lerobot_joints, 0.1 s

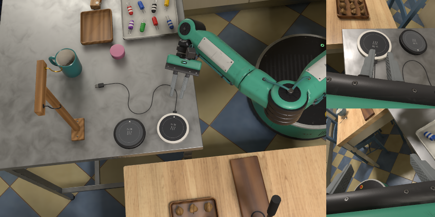R joints 62 24 -38 92 -74 85 -19, 596 -19 1011, -19 85 -50, 93 0 -36, 110. L joints 100 46 -104 94 -135 114 122, 667 444 956, 19 83 -53, 98 -17 9, 22. Torso joints 508. Camera 606 928 2011, 9 -38 -92, -99 -8 -6
{"right_j1.pos": 61.7, "right_j2.pos": 23.7, "right_j3.pos": -37.7, "right_j4.pos": 91.9, "right_j5.pos": -74.2, "right_j6.pos": 85.1, "right_j7.pos": -18.6, "right_grip.pos": 100, "left_j1.pos": 99.6, "left_j2.pos": 46.3, "left_j3.pos": -103.5, "left_j4.pos": 94.4, "left_j5.pos": -134.7, "left_j6.pos": 113.9, "left_j7.pos": 121.8, "left_grip.pos": 20, "t1.pos": 508.2}

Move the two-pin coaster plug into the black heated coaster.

{"right_j1.pos": 62.1, "right_j2.pos": 23.6, "right_j3.pos": -37.7, "right_j4.pos": 91.8, "right_j5.pos": -74.1, "right_j6.pos": 85.1, "right_j7.pos": -18.3, "right_grip.pos": 100, "left_j1.pos": 99.9, "left_j2.pos": 46.3, "left_j3.pos": -103.2, "left_j4.pos": 94.5, "left_j5.pos": -134.6, "left_j6.pos": 114.2, "left_j7.pos": 121.5, "left_grip.pos": 20, "t1.pos": 484.6}
